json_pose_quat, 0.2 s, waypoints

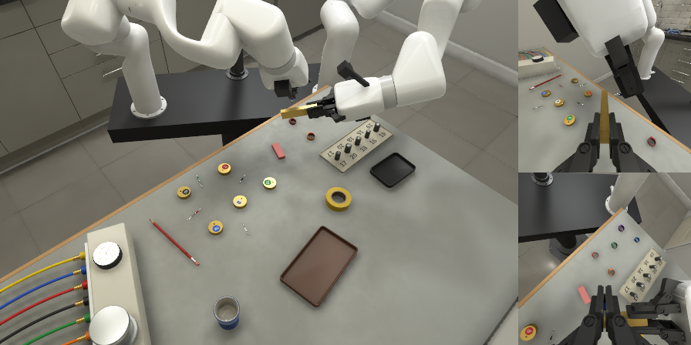R 403 103 197, -40 31 -86, 23 94 23, 2. L 448 163 167, -16 -93 -34, -98 17 0, 11. Camera 1107 -63 757, -63 8 -77, 12 99 0
{"right": {"position": [0.403, 0.103, 0.197], "rotation": [0.221, -0.090, -0.961, -0.141], "gripper": 0.002}, "left": {"position": [0.448, 0.163, 0.167], "rotation": [0.439, 0.527, -0.628, 0.369], "gripper": 0.011}}

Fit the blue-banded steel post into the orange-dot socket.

{"right": {"position": [0.407, 0.109, 0.190], "rotation": [0.230, -0.052, -0.960, -0.150], "gripper": 0.000}, "left": {"position": [0.447, 0.163, 0.168], "rotation": [0.440, 0.526, -0.627, 0.369], "gripper": 0.000}}
